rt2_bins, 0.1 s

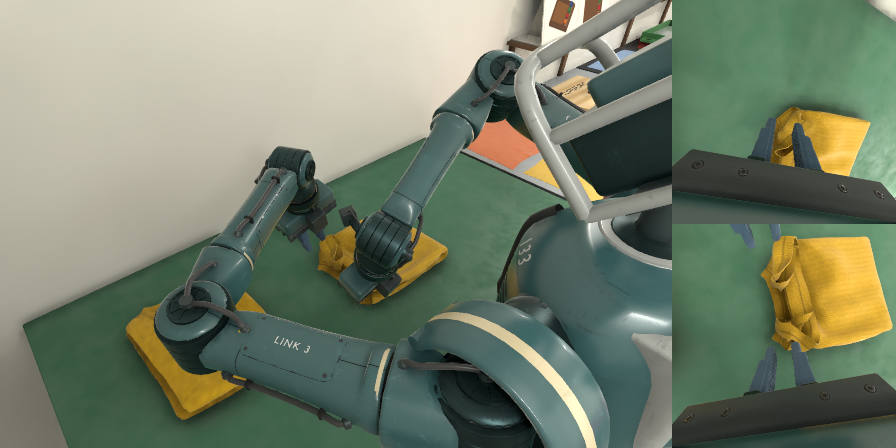R 361 71 63, 38 -25 -89, 0 -96 27, 22. L 519 67 69, 14 -27 -95, 0 -96 27, 24. Base. Camera -35 467 638, 61 -50 -62, -64 -76 -1

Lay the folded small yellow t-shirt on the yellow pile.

0 128 127 133 132 127 128 205 128 128 133 133 128 128 200 128 128 128
